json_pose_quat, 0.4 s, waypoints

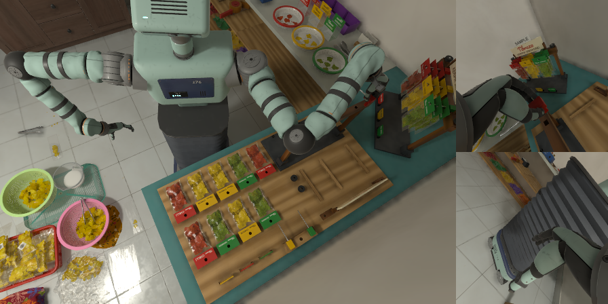R 63 -379 711, 1 0 -100, -50 87 -1, 81, tips 13 -10 103, 18 89 104, 3 90 105. L 202 636 1129, 22 14 -97, 39 -92 -4, 18, tips 14 -24 104, 18 -55 105, 4 -54 105. Base. Camera 655 73 1749, -40 7 -91, 8 100 4
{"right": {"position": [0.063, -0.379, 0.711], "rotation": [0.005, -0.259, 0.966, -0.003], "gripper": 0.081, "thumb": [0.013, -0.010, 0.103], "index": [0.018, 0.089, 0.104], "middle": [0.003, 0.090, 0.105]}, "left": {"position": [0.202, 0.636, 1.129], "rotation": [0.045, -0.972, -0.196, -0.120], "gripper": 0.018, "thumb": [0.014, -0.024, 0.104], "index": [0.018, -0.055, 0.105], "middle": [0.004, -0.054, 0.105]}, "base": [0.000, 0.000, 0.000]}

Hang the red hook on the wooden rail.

{"left": {"position": [0.189, 0.623, 1.115], "rotation": [0.020, -0.976, -0.194, -0.101], "gripper": 0.003, "thumb": [0.015, -0.028, 0.103], "index": [0.018, -0.052, 0.105], "middle": [0.003, -0.052, 0.104]}}
